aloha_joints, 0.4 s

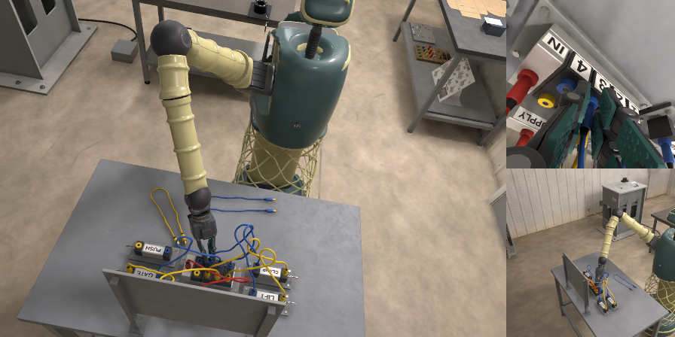R joints 142 29 6 114 -61 -6 15, 766 -298 92, 45 22 -86, -43 90 0, 13. Torso joints 641. Base. Camera 1301 -243 1299, -61 5 -79, -6 99 11
[2.470, 0.503, 0.107, 1.989, -1.061, -0.109, 0.258, 0.12, 0.641, 0.000, 0.000, 0.000]

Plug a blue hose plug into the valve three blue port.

[2.461, 0.507, 0.117, 1.982, -1.056, -0.133, 0.252, 0.07, 0.640, 0.000, 0.000, 0.000]
